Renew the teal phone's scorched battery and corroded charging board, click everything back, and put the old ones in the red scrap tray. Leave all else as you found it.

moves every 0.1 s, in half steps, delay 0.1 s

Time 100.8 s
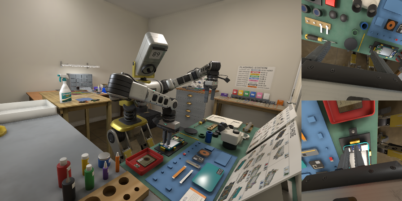C512 R521595417500600499423501563032e464517379 L592545474500600500434500425110e590507544

R517500419497444501540e476504494
R521500405497442501539
R522500399498442499500
R522500399496442498500
R521500401496442500500
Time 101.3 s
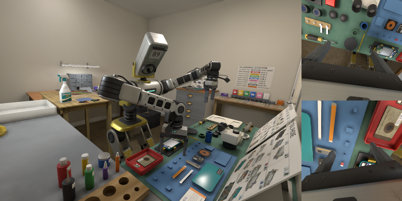C512 R526595393501600497401502516095e458520377 L592545474500600500434500425110e590507544

R521500401496440500500
R521500401497440501500
R521500401497442501500
R522500404496442500500
R523502406496444498500
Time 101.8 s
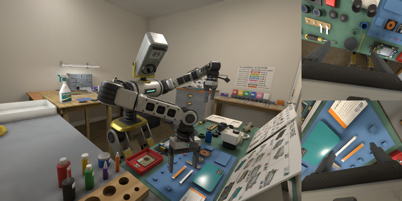C512 R532595366503600496407501462095e461525377 L592545474500600500434500425110e590507544

R520508418496450498500
R517516432496460500500
R514528446497470501500
R511538461498476499500
R506528479498486499500
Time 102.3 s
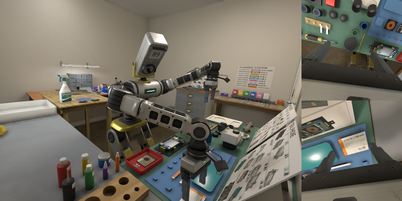C512 R536599347504600496428500430095e470532378 L592545474500600500434500425110e590507544

hold
hold
hold
R499510502
R501518503
